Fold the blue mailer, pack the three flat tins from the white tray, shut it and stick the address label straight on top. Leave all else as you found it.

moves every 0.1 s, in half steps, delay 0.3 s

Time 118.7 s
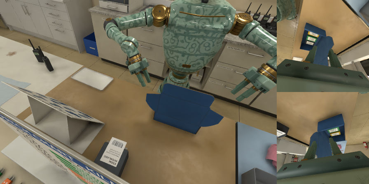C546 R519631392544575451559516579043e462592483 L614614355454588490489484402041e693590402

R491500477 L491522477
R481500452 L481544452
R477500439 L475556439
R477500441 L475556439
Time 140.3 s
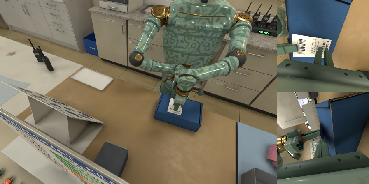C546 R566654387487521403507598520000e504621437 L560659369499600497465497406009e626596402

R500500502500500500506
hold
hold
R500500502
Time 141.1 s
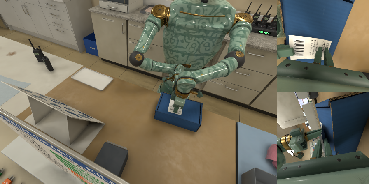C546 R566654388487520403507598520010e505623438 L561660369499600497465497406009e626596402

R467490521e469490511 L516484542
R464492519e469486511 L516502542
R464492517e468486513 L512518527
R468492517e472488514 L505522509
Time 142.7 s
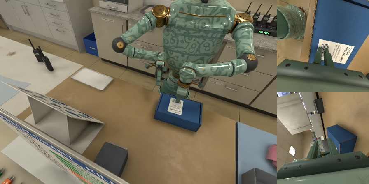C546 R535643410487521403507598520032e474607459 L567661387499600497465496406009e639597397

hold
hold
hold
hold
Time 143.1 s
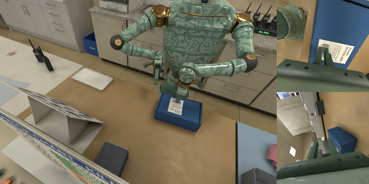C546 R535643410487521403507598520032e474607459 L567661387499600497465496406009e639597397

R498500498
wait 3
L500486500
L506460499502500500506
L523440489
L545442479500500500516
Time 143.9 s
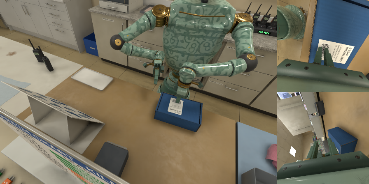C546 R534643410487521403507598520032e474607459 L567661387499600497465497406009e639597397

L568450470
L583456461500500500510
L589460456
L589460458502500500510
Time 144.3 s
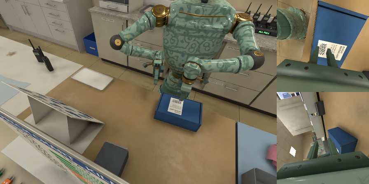C546 R534643410487521403507598520032e474607459 L573650384499600497466497406025e648589394

L589460458
L583464461
L555476476
hold
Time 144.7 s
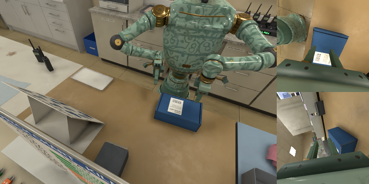C546 R534643410487521403507598520032e474607459 L592641375498600497466497406045e665584393

hold
hold
hold
L502500500
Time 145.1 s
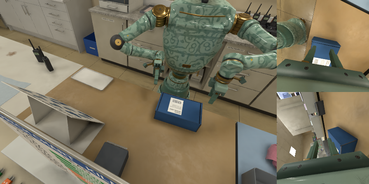C546 R534643410487521403507598520032e474607459 L601637371498600498466497406045e671583394

hold
hold
hold
hold
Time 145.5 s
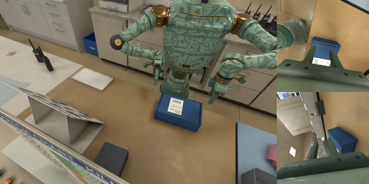C546 R534643410487521403507598520032e474607459 L601637371499600498466497406045e671583394

hold
hold
hold
hold
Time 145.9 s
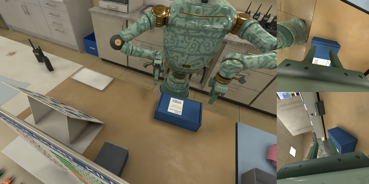C546 R534643410487521403507598520032e474607459 L601637371499600498466497406045e671583394

hold
hold
hold
hold
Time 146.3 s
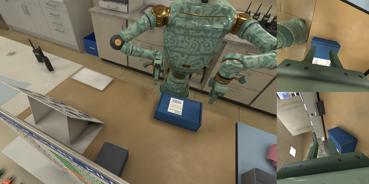C546 R534643410487521403507598520032e474607459 L601637371499600498466497406045e671583394

done
